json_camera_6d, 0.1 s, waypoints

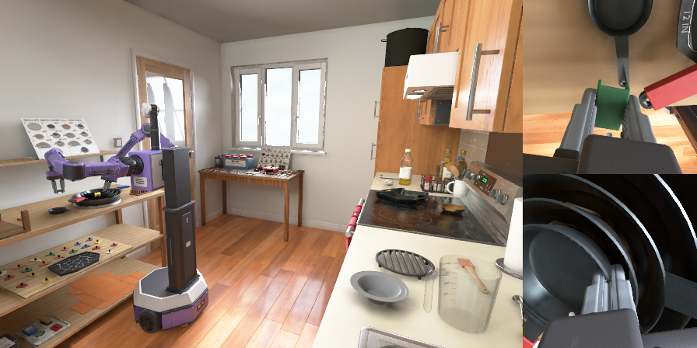R -1107 118 2003, -26 96 -6, 68 22 70, 5. L -1208 100 1686, 0 98 18, 64 -14 75, 28. Base. Camera 574, 0 -98 -19
{"right": {"position": [-1.107, 0.118, 2.003], "rotation": [-0.691, -0.140, 0.710, 0.676, 0.222, 0.702], "gripper": 0.005}, "left": {"position": [-1.208, 0.100, 1.686], "rotation": [-0.765, -0.117, 0.633, 0.644, -0.141, 0.752], "gripper": 0.028}, "base": [0.000, 0.000, 0.000]}

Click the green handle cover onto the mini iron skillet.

{"right": {"position": [-1.107, 0.119, 2.003], "rotation": [-0.690, -0.142, 0.709, 0.674, 0.230, 0.702], "gripper": 0.015}, "left": {"position": [-1.208, 0.100, 1.685], "rotation": [-0.763, -0.114, 0.636, 0.646, -0.143, 0.750], "gripper": 0.000}, "base": [0.000, 0.000, 0.000]}
